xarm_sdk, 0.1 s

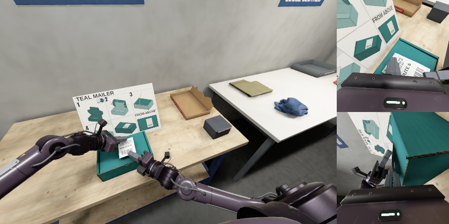R 485 20 99, 79 60 -7, -9 0 -100, 0. L 582 41 104, 38 -66 -64, -87 -50 1, 0. Base. Head -21 41. Camera 134 -30 633, 70 -27 -66, -36 -93 0
right.set_servo_cartesian([484.5, 20.1, 99.1, -94.0, 2.9, -53.0])
right.set_gripper_position(3)
left.set_servo_cartesian([581.6, 40.6, 104.2, 179.5, -49.9, -59.7])
left.set_gripper_position(0)
base.move(0.0, 0.0, 0.0)
head.move(-20.9, 41.1)

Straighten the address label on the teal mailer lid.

right.set_servo_cartesian([484.5, 20.4, 100.4, -94.0, 2.9, -53.0])
right.set_gripper_position(111)
left.set_servo_cartesian([581.0, 40.9, 93.1, 179.7, -50.0, -59.9])
left.set_gripper_position(14)
base.move(0.0, -0.1, 0.0)
head.move(-20.9, 41.2)
